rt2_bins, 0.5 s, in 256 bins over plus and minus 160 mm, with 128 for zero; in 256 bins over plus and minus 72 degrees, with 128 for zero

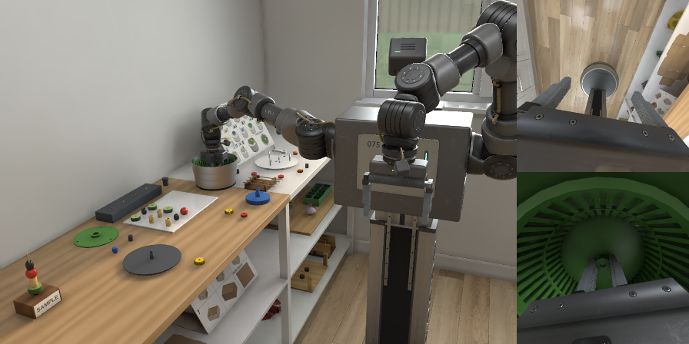R -230 -810 30, 0 0 -100, 1 100 0, 23. L 454 55 301, 0 0 -100, 0 -100 0, 110. Base. Camera 1396 198 743, -84 -42 -34, -43 90 -4

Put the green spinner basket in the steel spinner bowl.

0 128 128 126 128 128 127 167 128 128 128 128 128 128 0 128 128 128
